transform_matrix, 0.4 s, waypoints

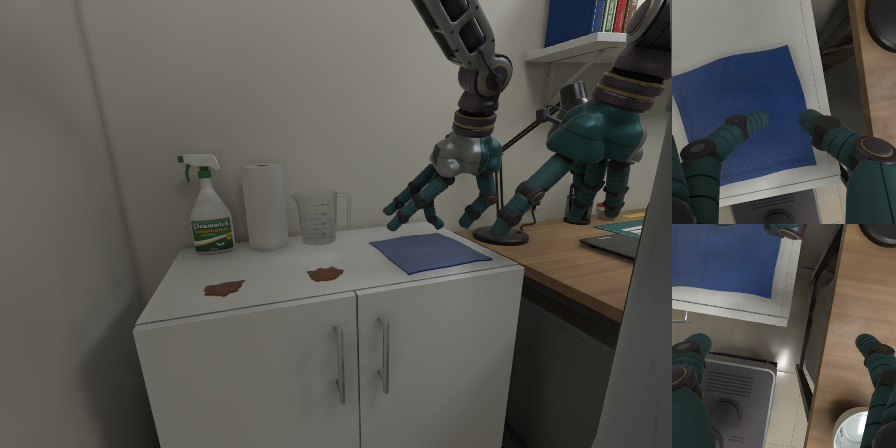R 550 -279 921, 40 8 -91, 17 -99 -1, 202, tips 0 -117 232, 37 165 206, 0 113 235, -37 165 206. L 739 -195 880, 33 -7 -94, -22 -98 0, 40, tips 0 35 232, 37 -160 210, 0 -33 235, -37 -163 207. Camera 33 289 1106, 94 -23 -27, -25 -97 -4
right matrix: 0.903 0.165 0.397 0.550 0.147 -0.986 0.077 -0.279 0.404 -0.011 -0.914 0.921; gripper: 0.202; thumb: 0.000 -0.117 0.232; index: 0.037 0.165 0.206; middle: 0.000 0.113 0.235; ring: -0.037 0.165 0.206
left matrix: 0.920 -0.216 0.327 0.739 -0.203 -0.976 -0.074 -0.195 0.335 0.002 -0.942 0.880; gripper: 0.040; thumb: 0.000 0.035 0.232; index: 0.037 -0.160 0.210; middle: 0.000 -0.033 0.235; ring: -0.037 -0.163 0.207

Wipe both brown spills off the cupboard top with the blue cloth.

right matrix: 0.903 0.166 0.397 0.547 0.147 -0.986 0.078 -0.279 0.404 -0.012 -0.915 0.929; gripper: 0.170; thumb: 0.000 -0.101 0.232; index: 0.037 0.165 0.207; middle: 0.000 0.094 0.235; ring: -0.037 0.165 0.207
left matrix: 0.918 -0.216 0.334 0.733 -0.203 -0.976 -0.073 -0.202 0.342 -0.001 -0.940 0.829; index: 0.037 -0.166 0.205; middle: 0.000 -0.033 0.234; ring: -0.037 -0.164 0.206
